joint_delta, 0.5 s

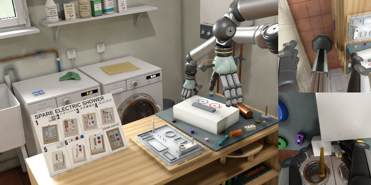R joints 58 85 -117 46 -37 35 46, 211 -826 38, 2 1 -100, 92 39 2, 59, tips 0 -35 144, 23 32 146, 0 41 147, -23 32 146. L joints 137 3 -116 94 -64 46 -89, 484 -28 438, 0 0 -100, 0 -100 0, 126, tips 0 76 145, 23 -74 147, 0 -74 147, -23 -74 147. Torso joints 909. Base. Camera 1073 896 903, -27 -88 -38, -95 31 -6

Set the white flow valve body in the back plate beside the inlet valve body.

R643607622608252346366485t500509499i500496500m500487499r500496500 L500501500502500499500500 B500500500
